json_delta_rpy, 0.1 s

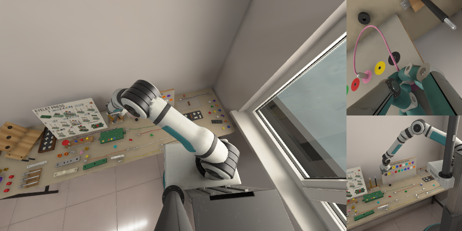R 539 535 202, 53 10 -84, 82 16 54, 35, tips 0 28 100, 3 -4 142, 15 19 147, -13 21 147, -8 -4 145. Base. Camera 5 185 997, 48 -4 -88, -8 -100 0

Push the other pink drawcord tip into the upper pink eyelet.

{"arm": {"grip": 0.25, "ring": {"ring_x": 0.9, "ring_y": -0.6, "ring_z": 0.0}}}
